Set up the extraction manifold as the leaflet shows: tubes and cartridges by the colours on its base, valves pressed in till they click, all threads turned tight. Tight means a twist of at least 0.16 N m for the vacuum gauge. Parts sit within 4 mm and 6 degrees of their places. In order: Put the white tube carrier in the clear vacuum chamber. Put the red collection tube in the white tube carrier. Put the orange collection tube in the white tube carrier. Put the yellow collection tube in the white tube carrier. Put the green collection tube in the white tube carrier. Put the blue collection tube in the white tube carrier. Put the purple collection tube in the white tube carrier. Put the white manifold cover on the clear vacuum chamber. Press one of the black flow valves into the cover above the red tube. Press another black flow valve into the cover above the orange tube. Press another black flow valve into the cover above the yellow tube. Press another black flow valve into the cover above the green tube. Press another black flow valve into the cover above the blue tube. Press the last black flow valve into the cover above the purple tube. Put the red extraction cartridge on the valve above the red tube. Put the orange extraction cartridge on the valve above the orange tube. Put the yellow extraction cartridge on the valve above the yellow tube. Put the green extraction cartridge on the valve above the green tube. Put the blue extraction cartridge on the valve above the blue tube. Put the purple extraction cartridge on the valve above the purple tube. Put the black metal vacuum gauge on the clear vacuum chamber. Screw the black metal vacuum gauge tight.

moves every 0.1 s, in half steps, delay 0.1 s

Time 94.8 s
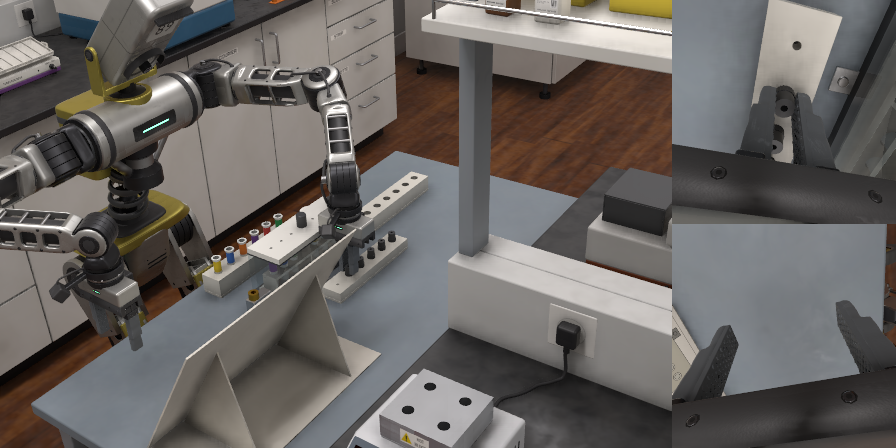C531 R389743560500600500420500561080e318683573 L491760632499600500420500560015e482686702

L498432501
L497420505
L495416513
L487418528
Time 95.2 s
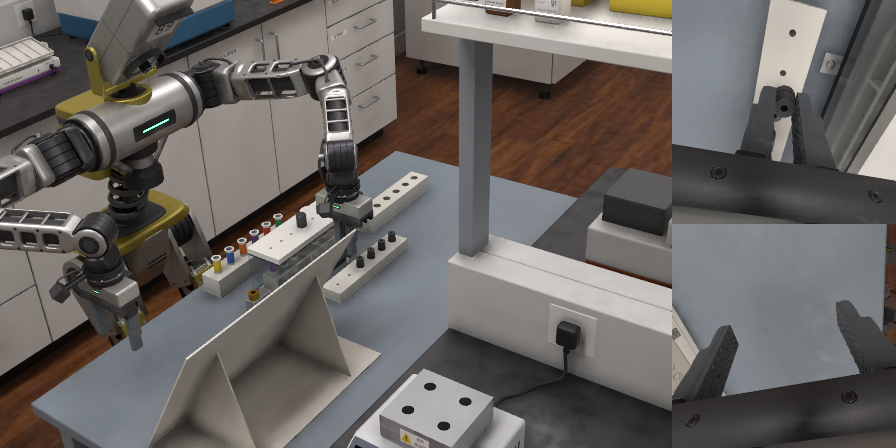C531 R389743560500600500420500561080e318683573 L490747633500600499420500560015e482679704

L480424540e502452544
L472438555
L465456568502500500500
L462478575
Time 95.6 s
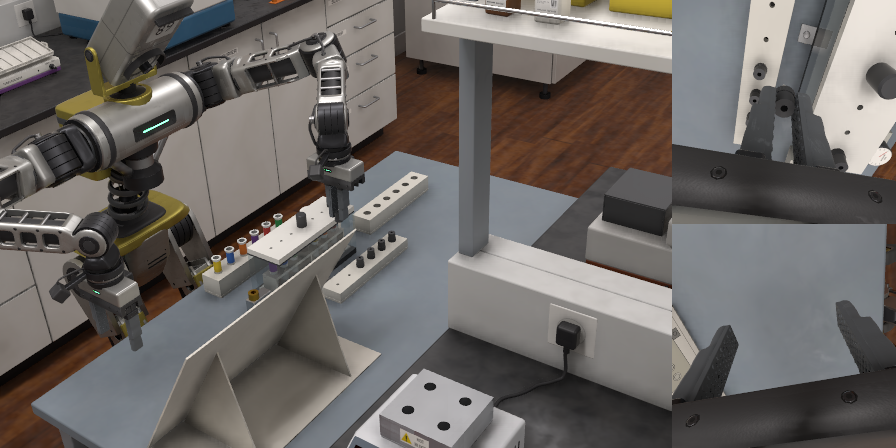C531 R388743560500600500420500561080e318683573 L486731641500600499420500560015e483670713

L464496574
L471510561
L479516544
L488518524
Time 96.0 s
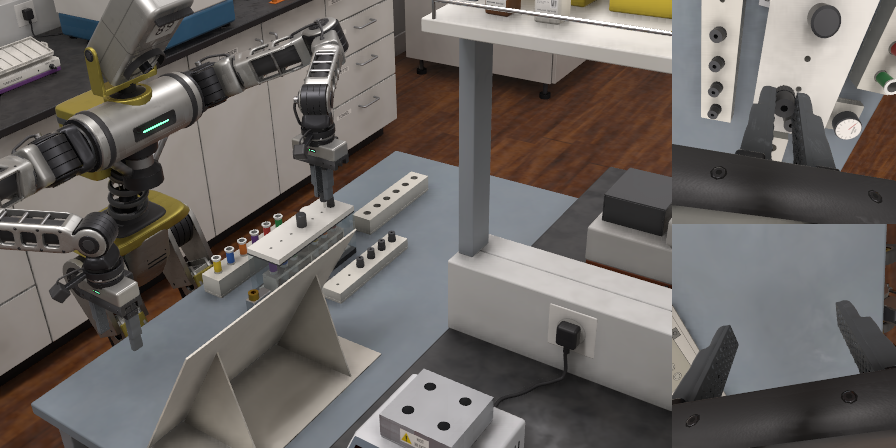C531 R389743560500600500420500561080e318683573 L479728656500600499420500560015e484668728

L496516507
hold
hold
hold
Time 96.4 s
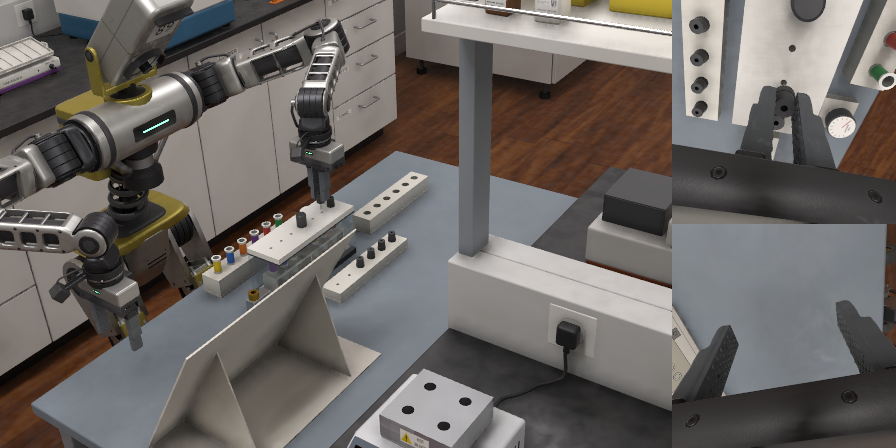C531 R389743560500600500420500561080e318683573 L478731659500600500420500560015e485669730

L500502500
L500504500
L500508500
L500512500
L500516500
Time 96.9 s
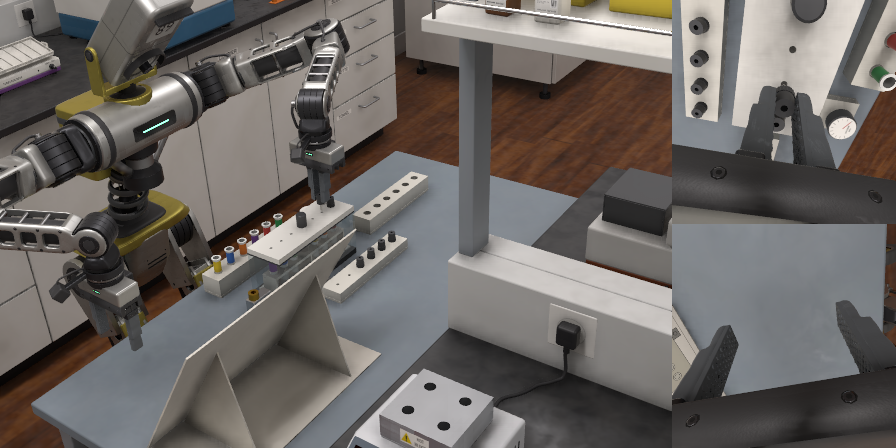C531 R389743560500600500420500561080e318683573 L478732659500600500420500560015e485670730

L500520500
L500522500
L500524500e501502496
L500524500
